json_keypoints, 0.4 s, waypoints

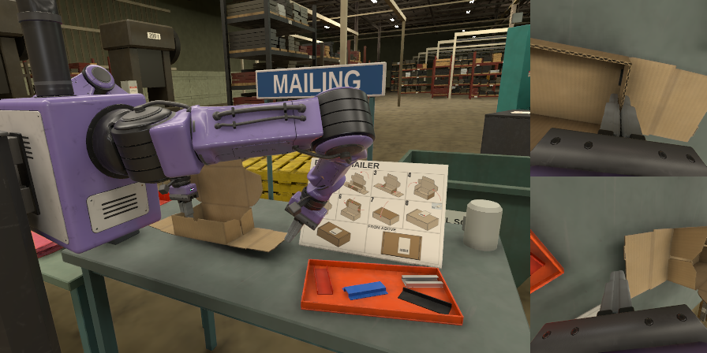R 479 -238 65, -5 50 -87, -14 86 50, 0. L 471 173 35, 0 -12 -99, -1 99 -12, 6. Base. Camera -247 -694 476, 78 57 -27, 58 -81 -4
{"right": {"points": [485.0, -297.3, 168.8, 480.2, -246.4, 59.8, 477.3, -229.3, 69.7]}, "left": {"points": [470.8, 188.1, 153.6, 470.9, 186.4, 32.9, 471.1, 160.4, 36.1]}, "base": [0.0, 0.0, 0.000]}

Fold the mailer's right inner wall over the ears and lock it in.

{"right": {"points": [478.3, -278.7, 139.1, 477.2, -207.8, 41.8, 477.0, -192.7, 54.8]}, "left": {"points": [471.4, 191.4, 152.1, 471.6, 183.9, 31.9, 471.8, 164.2, 34.8]}, "base": [0.1, 0.0, 0.000]}
